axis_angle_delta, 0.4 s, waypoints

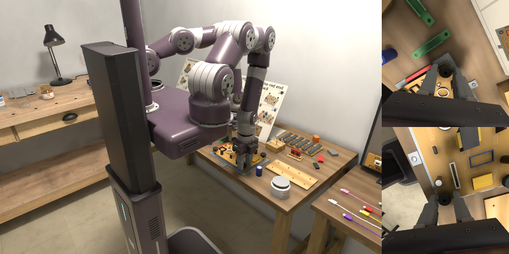R 284 -140 40, 0 0 -100, 99 -13 0, 33. L 410 35 41, 0 0 -100, 73 -69 0, 33. Base. Camera -385 -696 678, 52 71 -47, 79 -61 -5

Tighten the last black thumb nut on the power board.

right position: 0.0 0.0 0.0; rotation: -0.01 0.00 1.00 47.8
left position: 0.0 -0.1 0.1; rotation: 0.00 0.00 1.00 47.4
base: 0.0 0.0 0.0
